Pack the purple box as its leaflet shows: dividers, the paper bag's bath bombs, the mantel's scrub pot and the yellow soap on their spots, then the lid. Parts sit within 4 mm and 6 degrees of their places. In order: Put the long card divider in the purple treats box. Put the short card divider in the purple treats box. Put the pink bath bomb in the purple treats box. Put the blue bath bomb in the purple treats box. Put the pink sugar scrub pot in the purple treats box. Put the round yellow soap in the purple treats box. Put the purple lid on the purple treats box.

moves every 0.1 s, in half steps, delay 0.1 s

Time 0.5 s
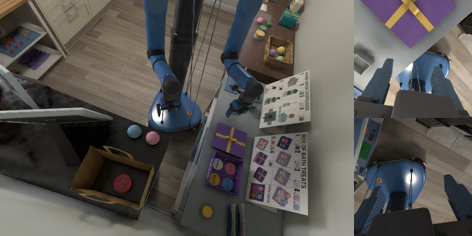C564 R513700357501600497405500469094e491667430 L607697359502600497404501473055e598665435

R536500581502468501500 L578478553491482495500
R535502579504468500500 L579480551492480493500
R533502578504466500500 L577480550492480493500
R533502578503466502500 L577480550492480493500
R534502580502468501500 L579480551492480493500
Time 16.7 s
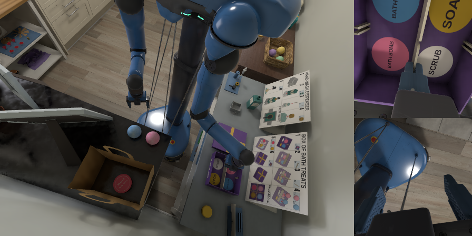C564 R469721375500600500400500493094e464683452 L605741293501600501405500532002e553687353

hold
hold
L500502500500500500514
hold
hold
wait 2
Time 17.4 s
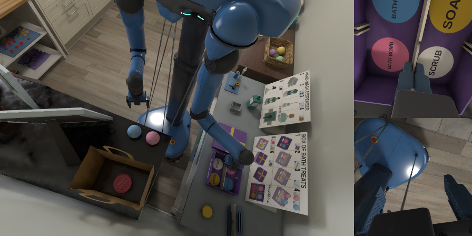C564 R469721375500600500400500493094e464683452 L605741293501600500405501532014e552687353

hold
L500498500
L500490500
L500476500
L499452497
L500436488500500500510
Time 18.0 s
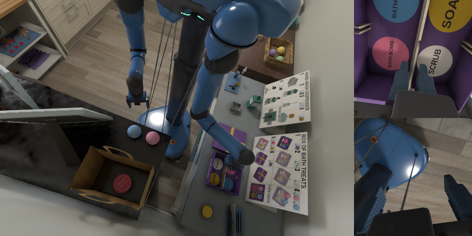C564 R469721375500600500400500493094e464683452 L605739293501600500405501532016e553687353

L502448457500496500500
L503470423502494501500
L504484403502492501500
L503490395500492500500
L503492395499492502500
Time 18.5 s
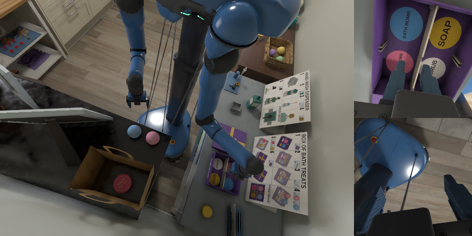C564 R469721375500600500400500493094e464683452 L605727278501600501404500528026e560685341

L502490397497490501500
L502488397497490501500
L502490397500492500500
L503492400500492500500
L502496406497492501500
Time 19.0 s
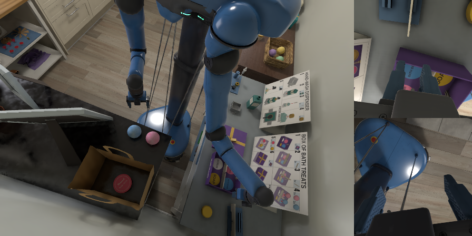C564 R469721375500600500400500493094e464683452 L606725249500600501402500520026e569676318

L502516429
L501534459498498499500
L502538485498498499500
L502532497
L500518500
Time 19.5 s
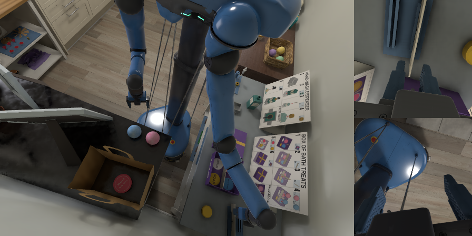C564 R469721375500600500400500493094e464683452 L607731232500600501401500516026e573666305

L500506500
hold
hold
L500508500
L500518500
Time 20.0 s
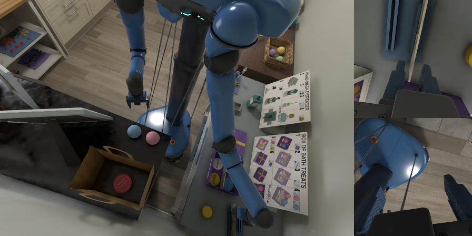C564 R469721375500600500400500493094e464683452 L607733232500600500401500516026e573666305

L499526497
L500530496
L499524497
L500512500
L500504500
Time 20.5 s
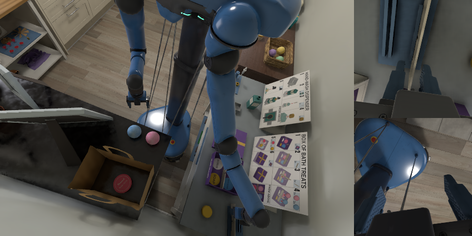C564 R469721375500600500400500493094e464683452 L607740232500600500401500516026e574665303

hold
hold
L500498500500500500495
hold
hold
hold
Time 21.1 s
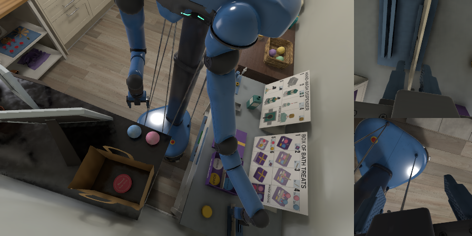C564 R469721375500600500400500493094e464683452 L607740232500600500401500516026e574665303

hold
L500500500500500500495
hold
L500500500500500500495
hold
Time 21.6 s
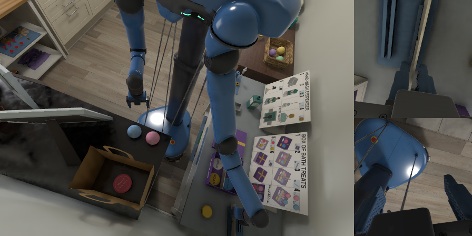C564 R469721375500600500400500493094e464683452 L607740232500600500401500516011e574665303

L500498500500500500497
hold
L500498500500500500497
hold
L500500500
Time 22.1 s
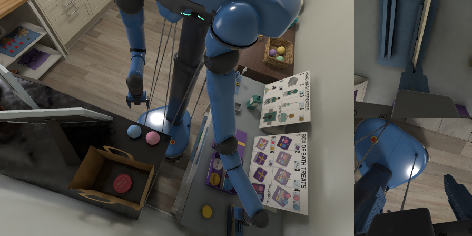C564 R469721375500600500400500493094e464683452 L607740232500600500401500516002e574665303

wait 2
L500490500
L499478502
L498454503
L498434508500496500500
L494434522500484500500
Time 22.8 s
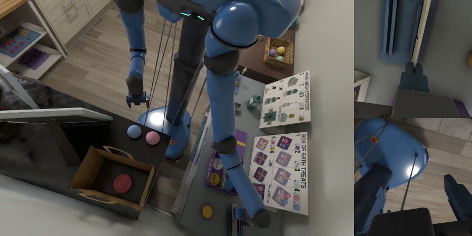C564 R469721375500600500400500493094e464683452 L606735232500600500401500516002e573666304

L490446536500472500500
L487452546499466502500
L486454547501464503500
L486454547502464501500
L487456546500466500500
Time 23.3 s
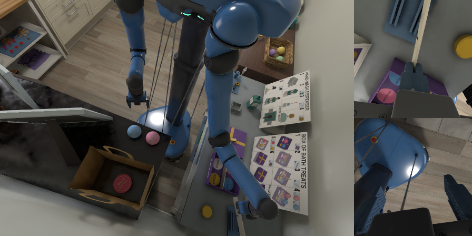C564 R469721375500600500400500493094e464683452 L604719241500600499400500491002e570673313

L487460546497466498500
L488466544492464498500
L488474544488464497500
L488480544486464496500
L488486544488466497500
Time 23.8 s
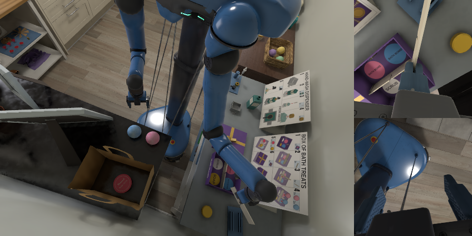C564 R469721375500600500400500493094e464683452 L600709253503600493409500459002e565679324

L488494544491466499500
L488502544495466501500
L487510546498466503500
L487518546500466504500
L487522546503466506500
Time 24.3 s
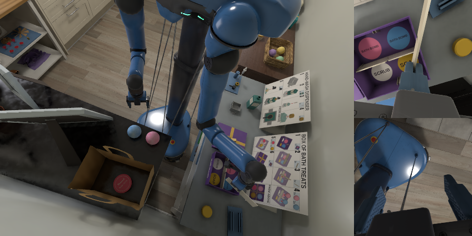C564 R469721375500600500400500493094e464683452 L596708266507599487427496431002e559684338

L486526547505466507500
L485530549506466506500
L486530547506466506500
L485528545508468507500
L488522537506474506500
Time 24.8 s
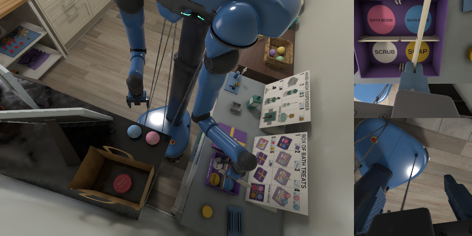C564 R469721375500600500400500493094e464683452 L593715279505600492454495411002e554686349

L492516525505482503500
L496508514503490502500
hold
hold
hold
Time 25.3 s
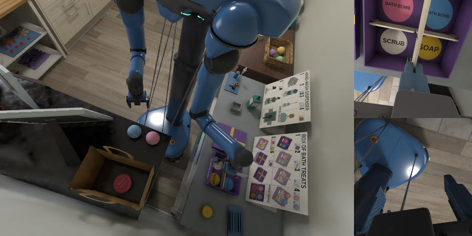C564 R469721375500600500400500493094e464683452 L591719285502600497468498405002e552687353

L500508500499500497500
L499518502501502494500
L499526502501502494500
L499528502500500496500
L499522502
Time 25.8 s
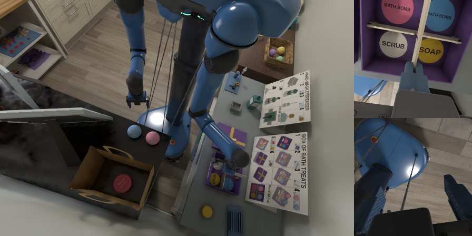C564 R469721375500600500400500493094e464683452 L590724285506600497467499405002e551687354

L497514501
L496506502
L496502502
L496500502501500503500
L497502501502500504500
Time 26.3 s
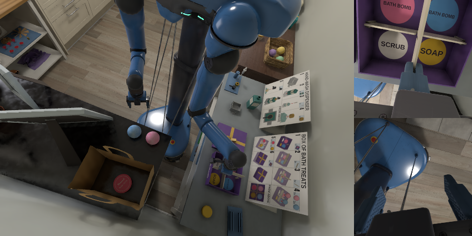C564 R469721375500600500400500493094e464683452 L590726286506600497468499405002e550687356

L501502498502500504500
L503504499501500505500
L502504501501500505500
L500502500501500505500
L501504498
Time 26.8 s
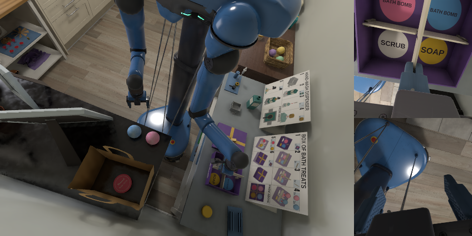C564 R469721375500600500400500493094e464683452 L590727286501600499468500405002e551687354

L503508499501500503500
L502512501
L500514500
L500516500
L500520500
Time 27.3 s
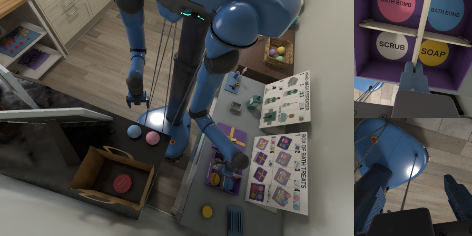C564 R469721375500600500400500493094e464683452 L590730286500600500468500405002e551687354

L499524502
L500526500
L500528500
L500530500
L500524500
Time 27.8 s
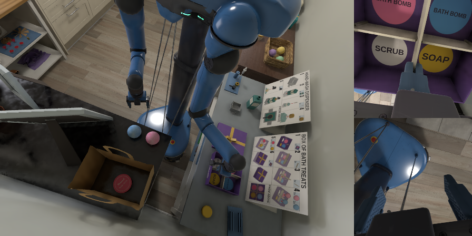C564 R469721375500600500400500493094e464683452 L590738286499600500468500405002e551687355

L500514500
L500508500
L500504500
L500502500
hold
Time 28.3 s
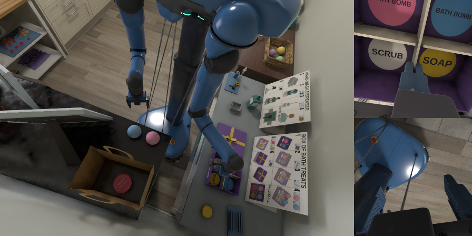C564 R469721375500600500400500493094e464683452 L590741286500600500468500405002e550687355

hold
L500500500500500500514
hold
hold
hold
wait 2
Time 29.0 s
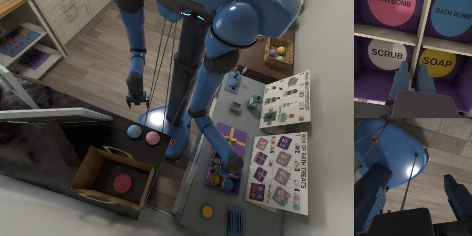C564 R469721375500600500400500493094e464683452 L590741286500600500468500405016e550687355

L500494500
L500484500
L500464500
L498440499
L490438497500508500540
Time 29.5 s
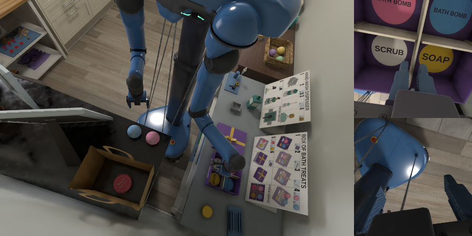C564 R469721375500600500400500493094e464683452 L590735286500600500468499405016e551687355

L475458492500522500540
L462478489500530500540
L458488489498534499540
L456490488498536499540
L456490488498536499540
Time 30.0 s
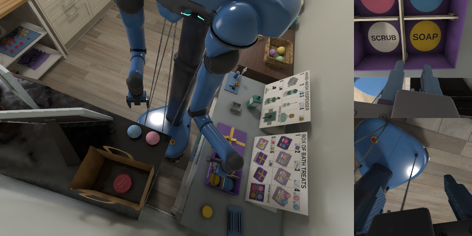C564 R469721375500600500400500493094e464683452 L581727283500600499446499416036e550687355

L457490486498536499540
L457490486500536500528
L456490488500536500500
L454490487498536499500
L454490487498534499500
